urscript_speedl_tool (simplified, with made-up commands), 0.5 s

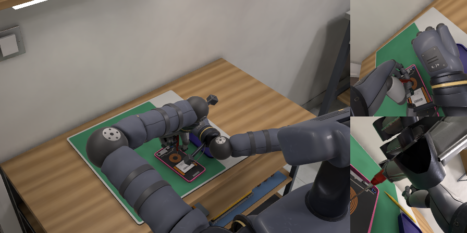R 45 960 1072, -26 64 73, -52 -73 45, 0, tips 35 65 102, 21 42 64, 5 40 64, -10 38 59, -22 38 55. L 29 951 922, 12 98 -15, 75 -19 -64, 0, tips 18 -36 107, 19 -56 108, 6 -45 63, -11 -43 56, -22 -42 51. Base. Camera 1796, 2 66 75, 100 -2 0

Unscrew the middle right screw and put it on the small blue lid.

right: speedl(in_tool([0.000, 0.000, 0.000, 0.00, 0.00, 0.00]), a=5)
right: rq_move(255)
right: set_thumb([0.000, 0.000, 0.000])
right: set_index([0.000, 0.000, 0.000])
right: set_middle([0.000, 0.000, 0.000])
right: set_ring([0.000, 0.000, 0.000])
right: set_little([0.000, 0.000, 0.000])
left: speedl(in_tool([0.001, 0.000, 0.000, -0.04, 0.13, -0.68]), a=5)
left: rq_move(255)
left: set_thumb([0.000, 0.000, 0.000])
left: set_index([0.000, 0.000, 0.000])
left: set_middle([0.000, 0.000, 0.000])
left: set_ring([0.000, 0.000, 0.000])
left: set_little([0.000, 0.000, 0.000])
set_base([0.000, 0.000, 0.000])
